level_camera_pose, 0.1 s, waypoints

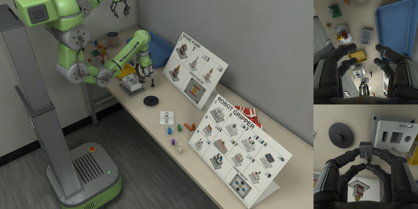R -78 1000 1337, 1 100 -1, -67 2 74, 23, tips 18 -18 147, 18 20 147, -18 5 143, -18 -7 143. L -236 802 1739, 0 100 0, 93 0 36, 40, tips 18 28 146, 18 -28 146, -18 -28 146, -18 28 147. Base. Camera 1124, 0 68 74, 100 1 0
R481750584501600499433502574023t500500500i500500500m500500500r500500500 L441701685500600500593500536040t500500500i500500500m500500500r500500500 B500500500

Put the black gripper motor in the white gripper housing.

R470749591501600499433501575008t500513495i500481493m500495497r500504498 Lt500499499r500500499 B501500500
